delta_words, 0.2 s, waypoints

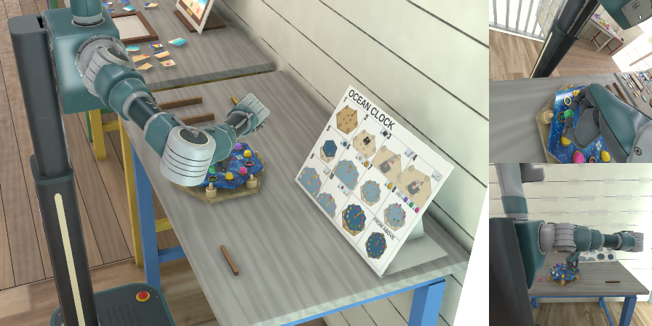R -82 980 1451, 1 100 1, -88 0 47, 5, tips 18 32 106, 18 60 108, 7 45 63, -10 43 56, -22 42 51. Base. Camera 1049, 0 55 83, 100 0 0

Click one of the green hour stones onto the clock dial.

R right 1 down 17 tipaway 0 close 5t500506496i502491495m500499501r500500500l501500500 B500500500
